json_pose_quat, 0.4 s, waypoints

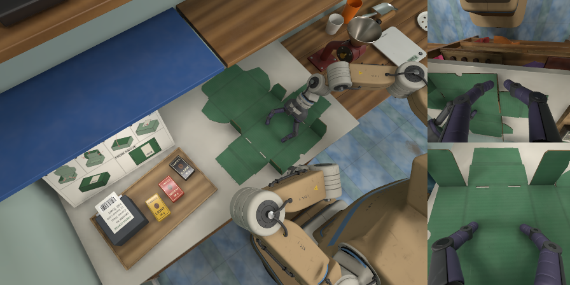R 486 20 867, -1 62 -78, 100 3 0, 76, tips 0 -46 146, 0 46 146. L 321 124 914, 25 -12 -96, -7 99 -14, 17, tips 0 17 146, 0 -16 147. Base. Camera 249 485 1874, 31 -22 -93, -57 -82 0
{"right": {"position": [0.486, 0.020, 0.867], "rotation": [0.235, -0.658, -0.677, -0.231], "gripper": 0.076, "thumb": [0.000, -0.046, 0.146], "index": [0.000, 0.046, 0.146]}, "left": {"position": [0.321, 0.124, 0.914], "rotation": [0.122, -0.042, 0.989, -0.065], "gripper": 0.017, "thumb": [0.000, 0.017, 0.146], "index": [0.000, -0.016, 0.147]}, "base": [0.000, 0.000, 0.000]}

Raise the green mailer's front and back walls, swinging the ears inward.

{"right": {"position": [0.484, 0.021, 0.855], "rotation": [0.232, -0.661, -0.677, -0.225], "gripper": 0.078, "thumb": [0.000, -0.047, 0.146], "index": [0.000, 0.046, 0.147]}, "left": {"position": [0.319, 0.118, 0.901], "rotation": [0.123, -0.059, 0.989, -0.063], "gripper": 0.005, "thumb": [0.000, 0.010, 0.147], "index": [0.000, -0.011, 0.147]}}
